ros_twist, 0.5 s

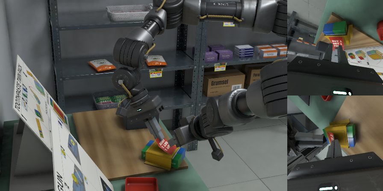R 509 -235 86, -37 38 -85, 59 -61 -53, 0. L 476 -185 93, 19 -72 -67, 97 26 0, 18. Base. Camera 919 713 699, -32 -85 -42, -94 35 2

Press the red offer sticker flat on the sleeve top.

right_twist: {linear: {x: 0.004, y: -0.004, z: -0.020}, angular: {x: 0.00, y: 0.00, z: 0.00}}
right_gripper: {position: 0.000}
left_twist: {linear: {x: 0.006, y: -0.022, z: -0.050}, angular: {x: 0.00, y: 0.01, z: 0.01}}
left_gripper: {position: 0.018}
cmd_vel: {linear: {x: 0.000, y: 0.000}, angular: {z: 0.000}}
